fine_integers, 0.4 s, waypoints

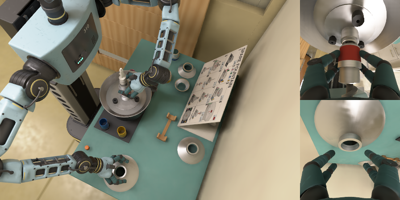R 416 -323 74, 60 22 -77, -34 94 0, 68, tips 19 -42 131, 19 42 131, -19 42 131, -19 -42 131. L 277 -1 202, -65 -17 -74, 26 -97 0, 41, tips 18 28 130, 19 -29 131, -19 -29 131, -19 28 130. Base. Camera 570 -400 1143, -16 38 -91, 91 42 1
41587,-32297,7376,-4274,24156,1578,6776,1873,-4229,13100,1857,4167,13092,-1857,4166,13103,-1857,-4186,13088,27726,-133,20226,28242,3693,-10822,4053,1846,2760,13011,1857,-2913,13054,-1857,-2869,13070,-1857,2751,13049,0,0,0

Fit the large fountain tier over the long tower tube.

41545,-32267,6610,-4275,24156,1577,6812,1907,-4220,13079,1857,4202,13069,-1857,4201,13103,-1857,-4254,13077,27798,-126,19707,28339,3755,-10733,2560,1824,778,12379,1857,349,11794,-1857,364,11810,-1857,-326,11852,-6,-9,2
